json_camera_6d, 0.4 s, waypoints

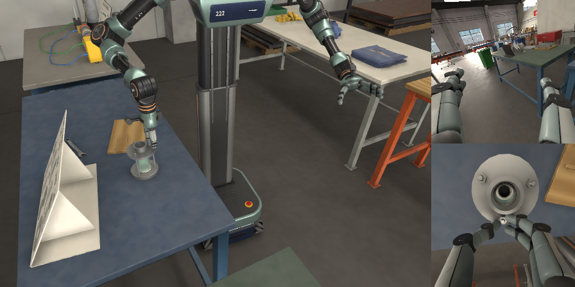R -237 0 1135, 0 80 60, -36 -56 75, 6, tips 0 -12 145, 12 12 147, -12 10 146. L 563 -179 1173, -5 66 -75, -96 18 22, 126, tips 0 75 145, 12 -74 147, -12 -74 147. Base. Camera 808, 0 -80 -60
{"right": {"position": [-0.237, 0.000, 1.135], "rotation": [-0.931, 0.219, -0.291, -0.365, -0.556, 0.747], "gripper": 0.006, "thumb": [0.000, -0.012, 0.145], "index": [0.012, 0.012, 0.147], "middle": [-0.012, 0.010, 0.146]}, "left": {"position": [0.563, -0.179, 1.173], "rotation": [-0.281, -0.733, -0.619, -0.958, 0.181, 0.221], "gripper": 0.126, "thumb": [0.000, 0.075, 0.145], "index": [0.012, -0.074, 0.147], "middle": [-0.012, -0.074, 0.147]}, "base": [0.000, 0.000, 0.000]}

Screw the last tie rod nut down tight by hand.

{"right": {"position": [-0.237, 0.004, 1.132], "rotation": [-0.887, -0.279, 0.369, 0.463, -0.529, 0.712], "gripper": 0.000, "thumb": [0.000, -0.007, 0.146], "index": [0.012, 0.006, 0.146], "middle": [-0.012, 0.010, 0.146]}, "left": {"position": [0.563, -0.179, 1.172], "rotation": [-0.281, -0.734, -0.619, -0.958, 0.181, 0.221], "gripper": 0.126, "thumb": [0.000, 0.075, 0.145], "index": [0.012, -0.074, 0.147], "middle": [-0.012, -0.074, 0.147]}, "base": [0.000, 0.000, 0.001]}
